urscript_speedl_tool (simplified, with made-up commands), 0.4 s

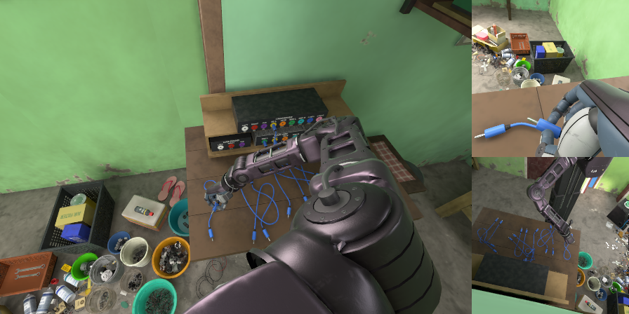R -69 684 281, -1 89 -45, -86 22 46, 2, tips 14 29 90, 15 48 91, 6 38 53, -8 36 47, -18 35 42. Base. Head -41 54. Camera 745, 0 81 59, 100 0 0

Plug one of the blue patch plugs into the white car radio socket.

speedl(in_tool([-0.062, 0.033, -0.047, -0.29, 0.30, 1.09]), a=5)
rq_move(255)
set_thumb([0.000, 0.000, 0.000])
set_index([0.000, 0.000, 0.000])
set_middle([0.000, 0.000, 0.000])
set_ring([0.000, 0.000, 0.000])
set_little([0.000, 0.000, 0.000])
set_base([0.000, 0.000, 0.000])
set_head([0.00, 0.00])
